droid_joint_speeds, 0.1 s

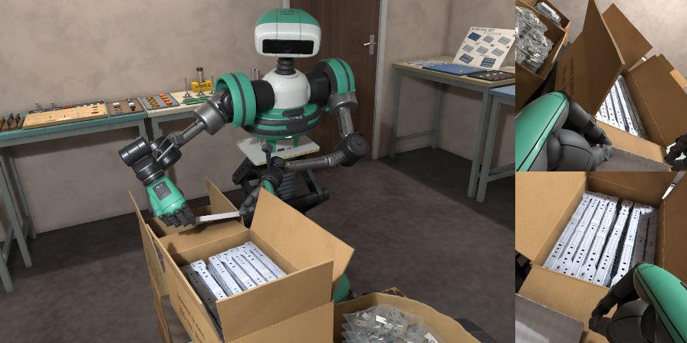R joints 18 62 24 84 83 -94 0, 453 -507 945, -17 43 -89, 98 0 -19, 0, tips 15 43 125, 16 54 126, 6 43 68, -10 41 60, -21 41 55. L joints 57 -11 -82 81 -18 -47 154, 446 -361 923, 15 -97 -21, -98 -18 11, 0, tips 14 -43 124, 17 -52 126, 7 -45 63, -10 -43 56, -22 -42 51. Torso joints 211. Base. Camera 1391 -742 1483, -83 38 -40, 44 90 -5

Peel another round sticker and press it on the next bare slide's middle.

[1.10, 0.15, -1.31, -0.25, -0.14, 0.18, -0.07, 1.00, 0.000, 0.000, 0.000, 0.000, 0.000, 0.000, 0.000, 0.000, 0.000, 0.000, 0.000, 0.000, 0.000, 0.000, 0.000, 0.00, 0.00, 0.00, 0.00, 0.00, 0.00, 0.00, 1.00, 0.000, 0.000, 0.000, 0.000, 0.000, 0.000, 0.000, 0.000, 0.000, 0.000, 0.000, 0.000, 0.000, 0.000, 0.000, 0.000, 0.000, 0.000, 0.00]
